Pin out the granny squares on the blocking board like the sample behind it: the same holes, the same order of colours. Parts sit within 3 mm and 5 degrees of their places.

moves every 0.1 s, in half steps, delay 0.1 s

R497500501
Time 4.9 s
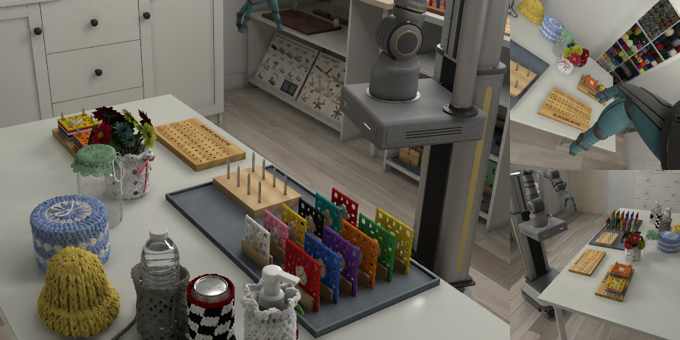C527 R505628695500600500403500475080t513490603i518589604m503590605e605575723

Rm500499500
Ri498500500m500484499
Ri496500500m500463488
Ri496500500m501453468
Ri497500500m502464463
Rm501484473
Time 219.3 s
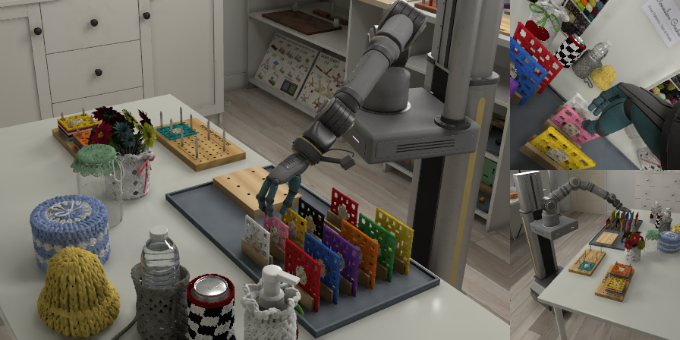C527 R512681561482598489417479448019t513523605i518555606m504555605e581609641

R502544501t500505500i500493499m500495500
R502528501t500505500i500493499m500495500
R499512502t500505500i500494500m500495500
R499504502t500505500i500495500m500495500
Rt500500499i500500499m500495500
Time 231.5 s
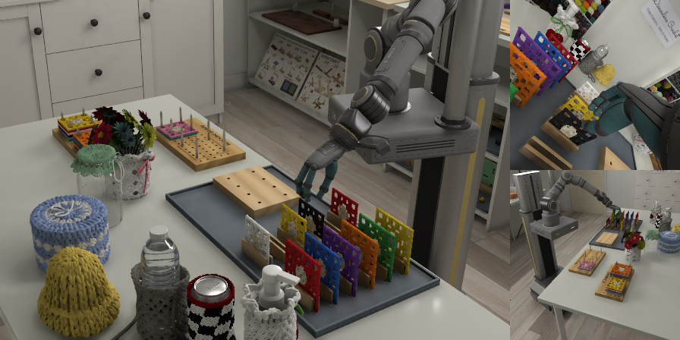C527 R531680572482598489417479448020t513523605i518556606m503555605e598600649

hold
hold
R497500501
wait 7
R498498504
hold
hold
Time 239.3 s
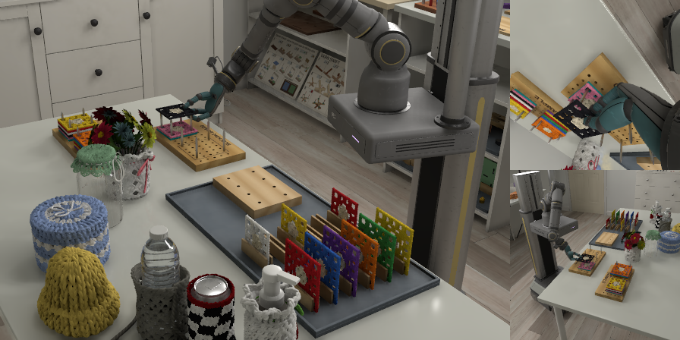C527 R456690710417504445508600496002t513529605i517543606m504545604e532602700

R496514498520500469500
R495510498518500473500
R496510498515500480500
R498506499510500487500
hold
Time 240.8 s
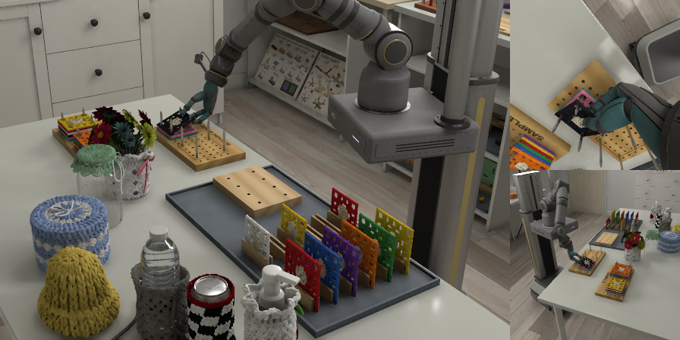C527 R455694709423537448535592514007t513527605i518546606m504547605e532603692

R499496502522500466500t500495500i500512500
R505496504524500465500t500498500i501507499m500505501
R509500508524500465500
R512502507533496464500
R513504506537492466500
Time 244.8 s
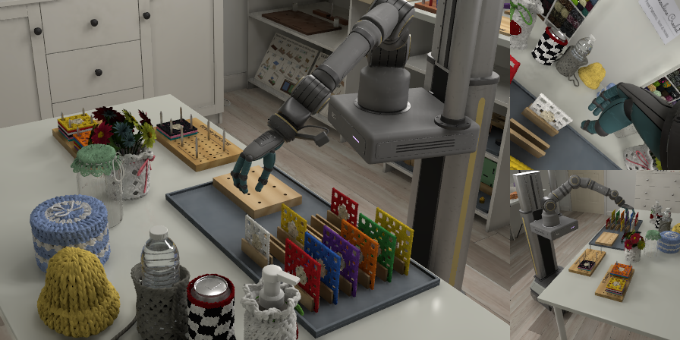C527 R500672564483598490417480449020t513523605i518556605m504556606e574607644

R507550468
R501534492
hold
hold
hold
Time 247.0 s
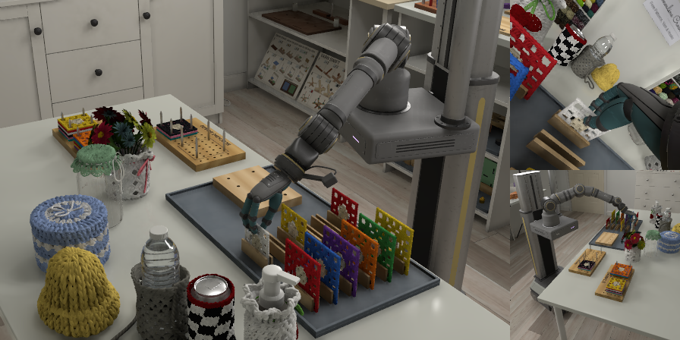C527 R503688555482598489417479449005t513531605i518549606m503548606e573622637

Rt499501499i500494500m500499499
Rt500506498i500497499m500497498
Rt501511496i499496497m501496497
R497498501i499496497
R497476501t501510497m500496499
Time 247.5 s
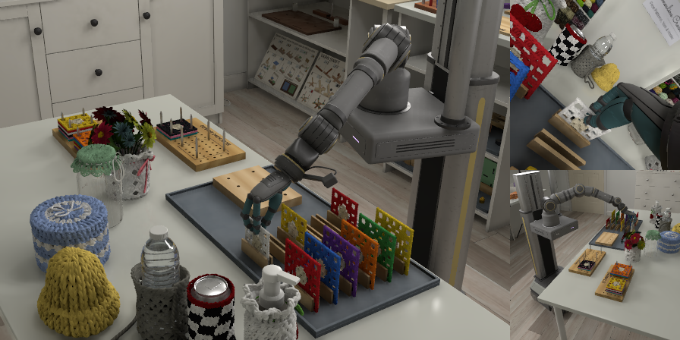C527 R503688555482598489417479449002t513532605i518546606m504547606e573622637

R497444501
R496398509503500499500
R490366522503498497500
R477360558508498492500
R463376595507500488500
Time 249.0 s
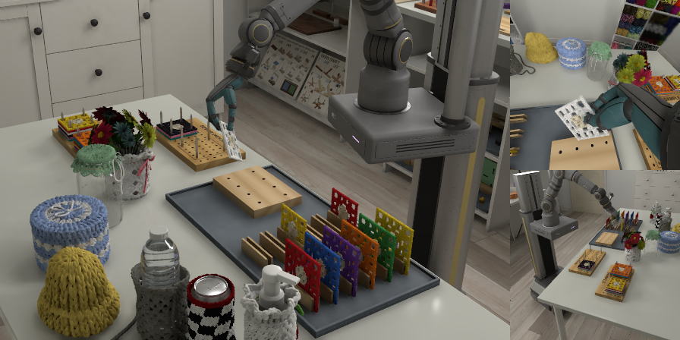C527 R485660617523582447405531507001t514532605i517547605m503546606e562583676

R472518654454580445500
R475520653454582445500e489494541
R474518650453586449500
R472518645454588451500
R469520641454590456500
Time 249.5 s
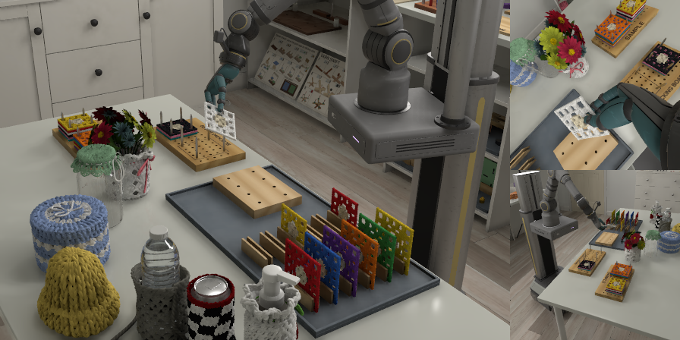C527 R479663648507549413441572537002t513532605i518547605m503546606e560581687

R466522638455592458500
R463520634455594463500
R458520632453596467500
R453522632453598473500
R447526636453596477500
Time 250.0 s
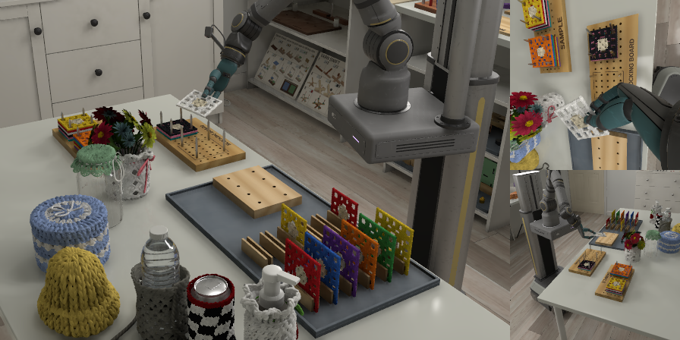C527 R468667680448521417495596527002t513532605i518547605m503546606e554583694

R442534638459584489500
R441546636467566496500
R450566614480544502500
R464580582489524504500
R481576544e443554515
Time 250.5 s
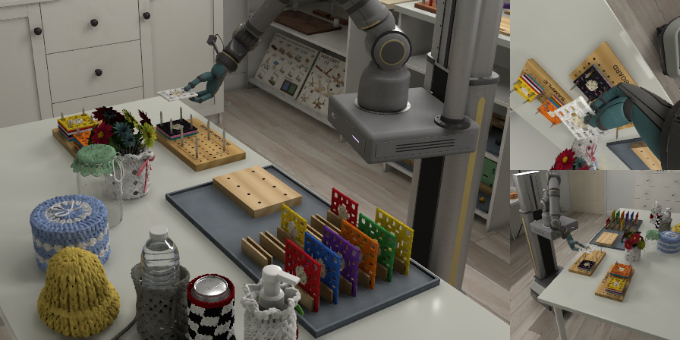C527 R456678707417508445507600503002t513532605i518547605m503546606e541592701

R494562519
R500536504
R500518500502500501500
R500504500
hold
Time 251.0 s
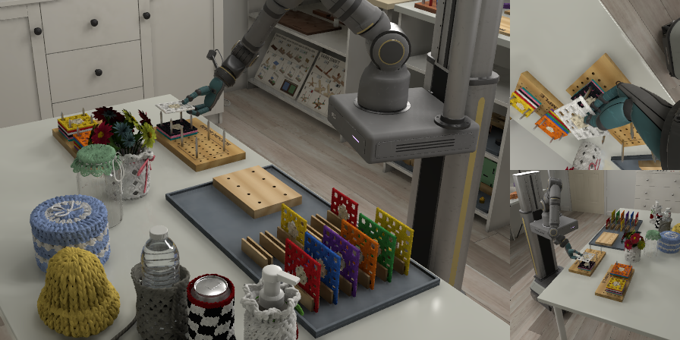C527 R455686710416507446506600504002t513532605i518547605m503546606e536597702

hold
hold
hold
R501500498
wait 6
R499506502509490504500
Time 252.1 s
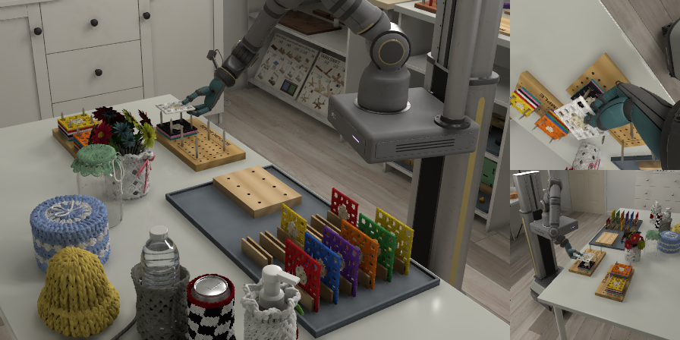C527 R455686710416507446506600504002t513532605i518547605m503546606e536597702

R500510504519480506500
R498516504526480496500
R497518501525488483500
R496520498523496473500
R496518498520500469500
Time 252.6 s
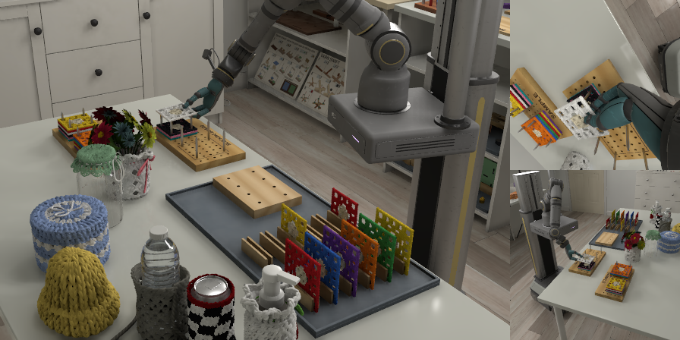C527 R455689710423518439509598518002t513532605i518547605m503546606e535598701

R496514498516500472500t498508497m501496497
R496508498513500480500
R496504498509500489500
hold
hold
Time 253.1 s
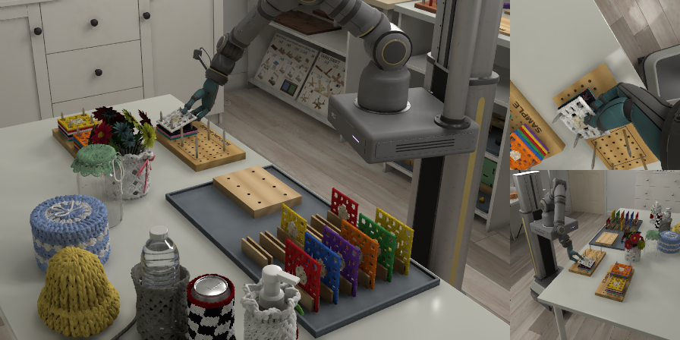C527 R455692710427536442524593528002t513532605i518546605m504546605e534599695

hold
hold
Re501498507
Re504494517
Rt500506498i500497499m500498499e507492525
R500498500501500498500t500502500i500499500m500499500
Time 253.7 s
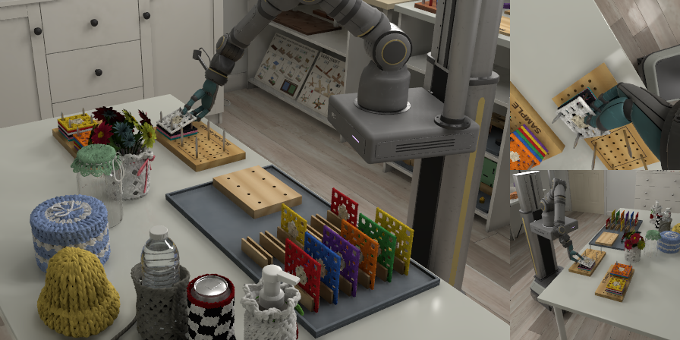C527 R455692709427537442524593529002t513532605i518546605m504546605e535599696

R500498500502500496500t500499500i500501500m500501500e504494515
R498496499503500493500t500499500i500501500m500501500
R496494498507500488500t500498500i500502500m500502500
R497492497512500481500t500498500i500503500m500503500
R496492494516500474500t500495500i500506500m500506500
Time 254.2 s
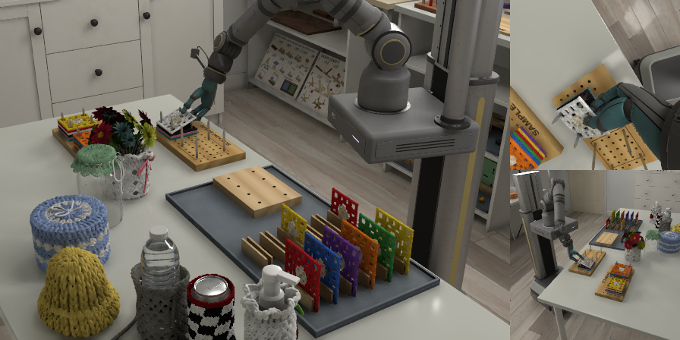C527 R455692709429542443528591531006t513529605i518549606m504548605e535598698

R497496497521500468500t500494500i500507500m500507500
R498500499522500464500i500505500
R505502504524500465500
R509502508523504467500
R515504511521516468500
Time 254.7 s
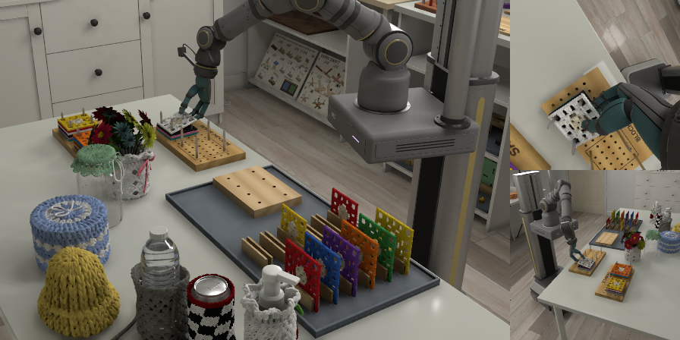C527 R455692710443567453550574545019t513524605i518555606m503555605e532603688

R516506509518528469500
R511508505514526478500
R504510502
R495508498
R490504493
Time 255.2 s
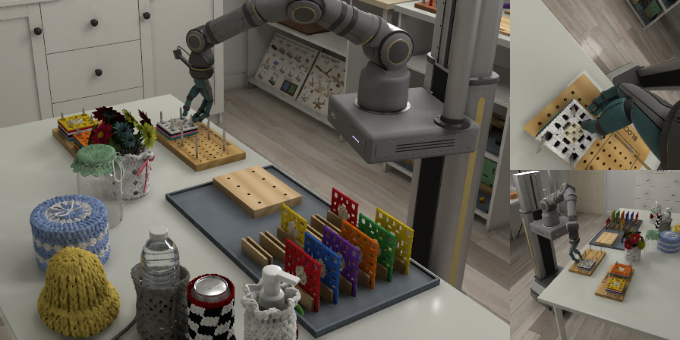C527 R457694711448579467566561543019t513523605i518556606m503555605e531608684

hold
R498496499
R512480507
R526458511
R542426488500498500500
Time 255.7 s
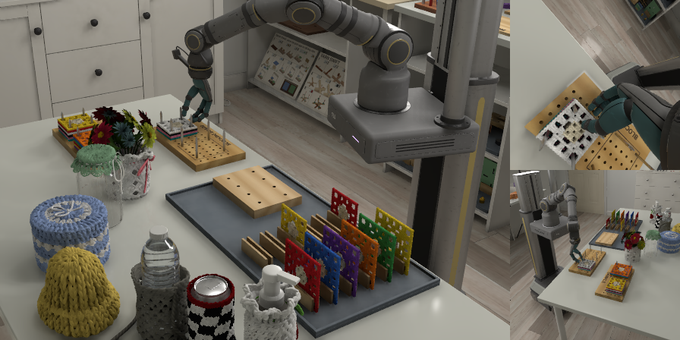C527 R457693711448579467566561543019t513523605i518556606m503555605e530608684

R556408452502492501500
R568418405510474502500
R574442371516454503500
R571470358524434506500
R565484362528420510500
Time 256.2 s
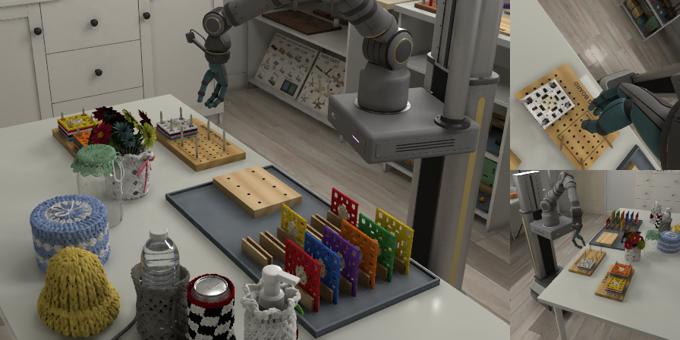C527 R472677692454581463553558561019t513523605i518556606m503555605e550591675

R559490371531414514500
R557490374532410516500
R558490377533410519500
R560492378535410520500
R564492379537410520500
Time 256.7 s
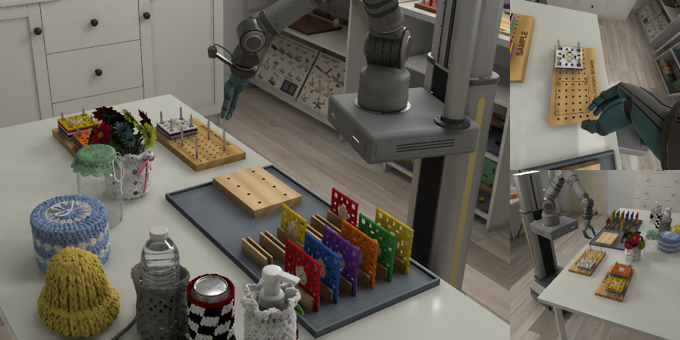C527 R484676667469585458501544590019t513523605i518556606m503555605e566585670

R567492381536410522500e585494480
R571492383538408523500e587498481
R575492384540406524500
R578492386540406524500
R581490389541404522500
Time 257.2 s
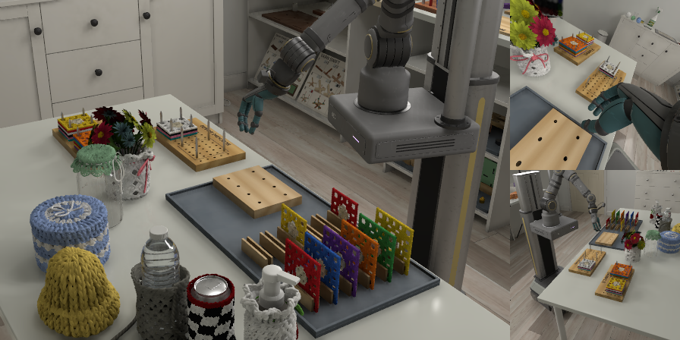C527 R499674642480592467437513576019t513523605i518556606m503555605e584583666

R587490392541402522500
R588492394539400521500
R591492396538400519500
R593492397536398518500e538496523
R602492392534398517500e519490526
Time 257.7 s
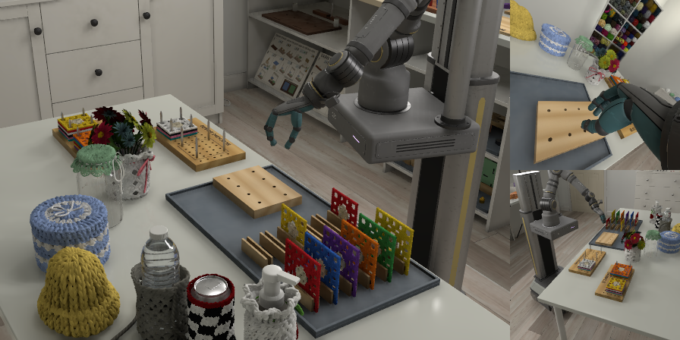C527 R518672620483597483402485513019t513523605i518556606m503555605e600585666

R610492384530402515500e508492521
R616496374521418511500e505500504
R613504371512440507500e503510484
R596522385504464502500e503524462
R573542408e505534448
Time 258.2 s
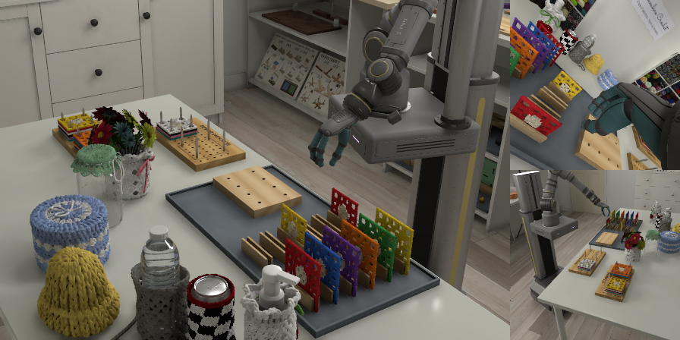C527 R542672594481598490415479451019t513523605i518556606m503555605e603584669

R543552442e506534452
R518548473e508530462
R505532493498500499500e507518479
Re506510492
hold
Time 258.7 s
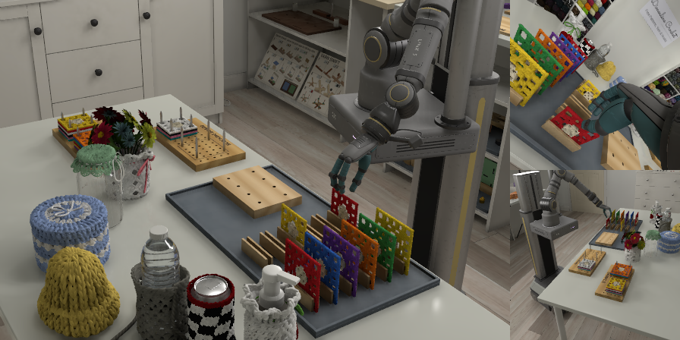C527 R549681584482598489417479448019t513523605i518556606m503555605e604590660

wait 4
R497498503
hold
hold
hold
R497500501
hold
hold
hold
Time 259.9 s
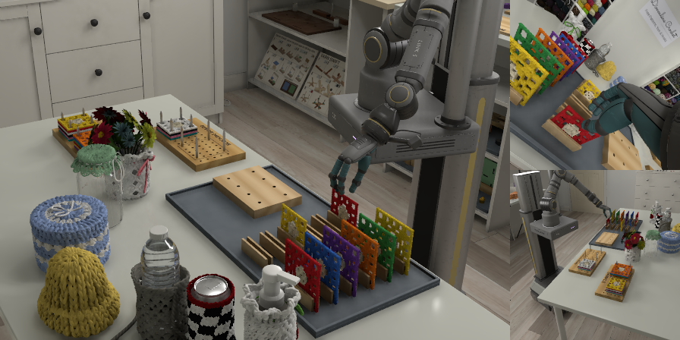C527 R549681584482598489417479448019t513523605i518556606m503555605e604591660

Re487494501
Rt500504500i500498500m500498500
R497516503500498500500t500508500i500494500m500495500e486500492
R497538503500496500500m500495500e507520479
R497546503t500507500i500494500m500494500
R497534503500496500500t500507500i500494500m500494500
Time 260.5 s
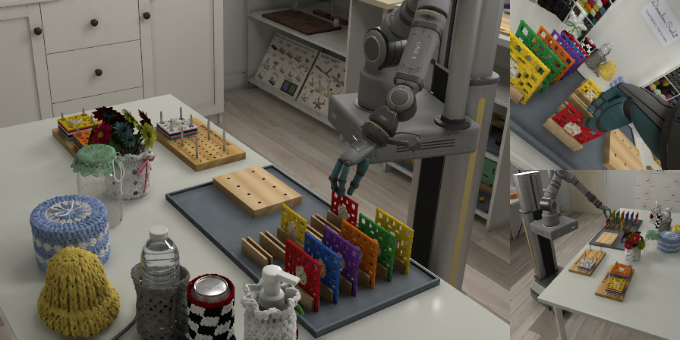C527 R549684584482598489418479447009t513529605i518551606m504551606e603591658

R497518501i500494500m500494500
Rt500503499i500497499m500499499
Rt500507497i499495498m500498498
Rt500509496i499495497
Rm500497499
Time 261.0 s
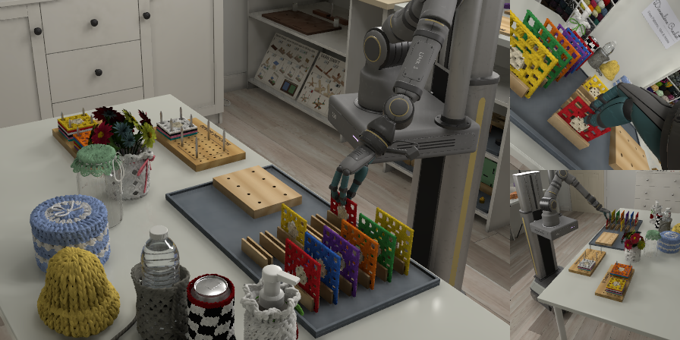C527 R549688584482598488419479446002t513533605i518548606m503548605e605594656

R497502503
R497484503
R497458503
R490414502503504499500
R480376506504508500500
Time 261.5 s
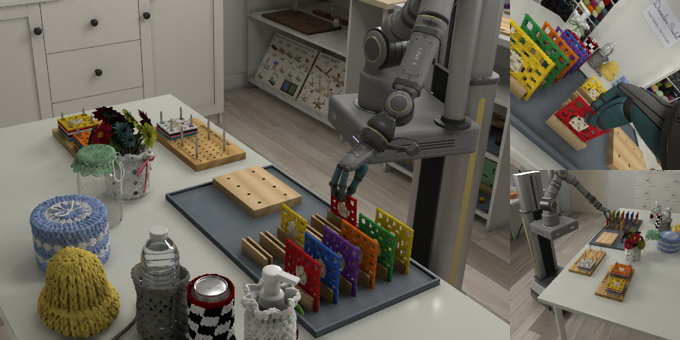C527 R549684584482598489419479446002t513533605i518548605m503548606e604593658

R446362524507518499500
R408372547512530499500
R370410572507550490500
R346450588495568482500
R346484598478582475500
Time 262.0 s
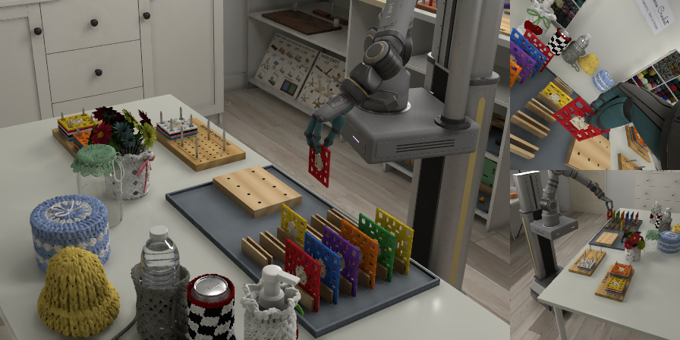C527 R529659595486599497406485469002t513533605i518548605m503548606e588581671

R356502601466588472500
R370510603456586470500
R385514605453584468500
R396514609451580468500
R407514612450576465500
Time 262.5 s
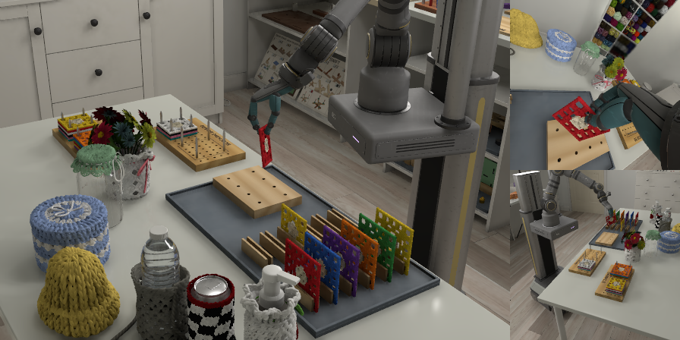C527 R504661613499597475404506527002t513533605i518548605m503548606e581581672

R418514619449570462500
R427514623450568461500
R435514629450568459500
R441514629451568461500
R448516634451570463500
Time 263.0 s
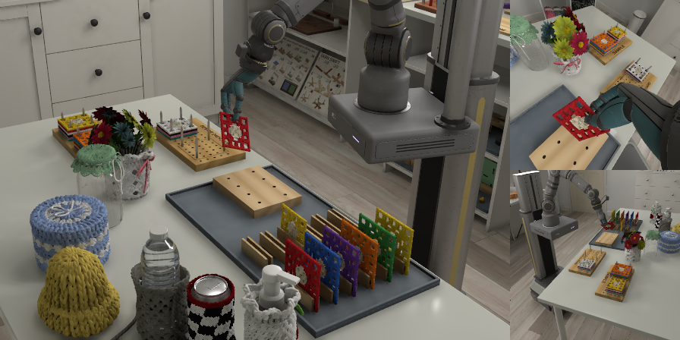C527 R488664638502581441436547561002t513533605i518548605m503548606e571579679

R452516636451572468500
R456516636451576472500
R457516634451578478500
R458516632450582485500
R457518629448588490500
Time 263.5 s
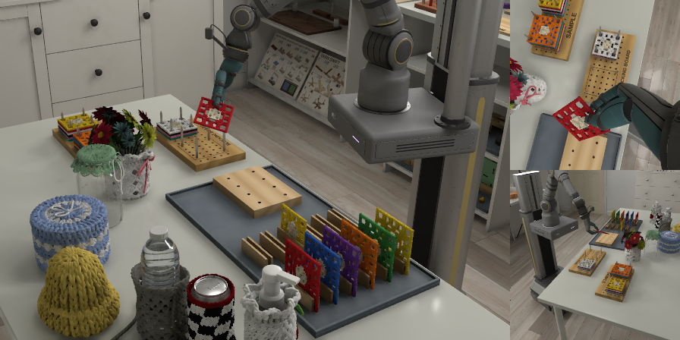C527 R477666666478556420484579559002t513533605i518548605m503548606e562580687

R452518630443592495500t501507498m500496498
R446522634439594500500e455518528
R437530638441584509500e436532531
R430542640446572518500
R435560620461552520500
